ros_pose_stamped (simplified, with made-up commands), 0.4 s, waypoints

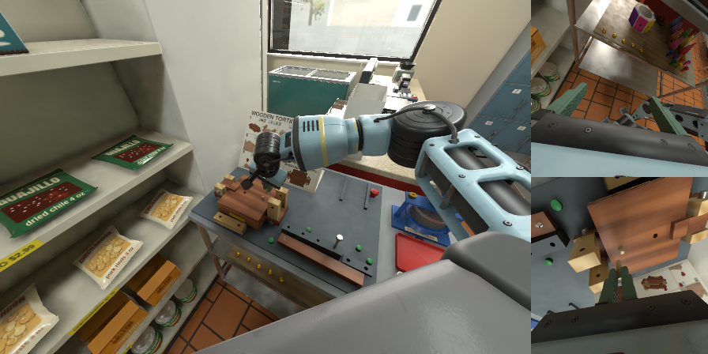R 562 -161 975, 30 -10 -95, 73 67 16, 8. L 188 209 778, 47 -57 -67, -63 -75 20, 110. Base. Head -17 41. Camera 130 -24 1421, 72 -21 -66, -28 -96 0
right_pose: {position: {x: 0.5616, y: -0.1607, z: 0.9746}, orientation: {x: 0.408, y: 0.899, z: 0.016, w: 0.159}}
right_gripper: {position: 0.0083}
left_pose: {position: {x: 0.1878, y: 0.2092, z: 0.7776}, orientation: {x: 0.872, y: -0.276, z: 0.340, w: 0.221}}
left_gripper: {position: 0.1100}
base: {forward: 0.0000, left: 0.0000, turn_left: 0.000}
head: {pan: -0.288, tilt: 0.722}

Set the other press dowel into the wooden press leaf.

right_pose: {position: {x: 0.6203, y: -0.0968, z: 0.9492}, orientation: {x: 0.176, y: 0.954, z: -0.022, w: 0.240}}
right_gripper: {position: 0.0000}
left_pose: {position: {x: 0.1880, y: 0.2092, z: 0.7778}, orientation: {x: 0.871, y: -0.276, z: 0.340, w: 0.221}}
base: {forward: -0.0001, left: 0.0001, turn_left: 0.000}
